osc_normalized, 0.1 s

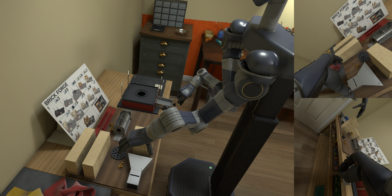R 284 -191 47, 35 0 -94, 45 87 17, 0, tips 15 40 125, 24 51 126, 6 51 125, -10 40 66, -22 39 60. L 451 381 193, 0 0 -100, -100 0 0, 96, tips 15 12 123, 21 -106 124, 4 -106 125, -13 -107 122, -28 -104 102. Base. Camera 355 881 832, 12 -80 -59, -98 -21 8

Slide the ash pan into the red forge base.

[0.032, 0.000, -0.036, 0.000, 0.008, -0.007, 1.00, 0.000, 0.016, -0.011, -0.003, -0.014, -0.006, 0.000, -0.012, -0.006, 0.000, 0.000, 0.000, 0.003, 0.003, -0.006, 0.000, 0.000, 0.000, 0.000, 0.000, 0.000, -1.00, 0.000, 0.000, 0.000, 0.000, 0.000, 0.000, 0.000, 0.000, 0.000, 0.000, 0.000, 0.000, 0.000, 0.000, 0.000, 0.000, 0.000, 0.000]
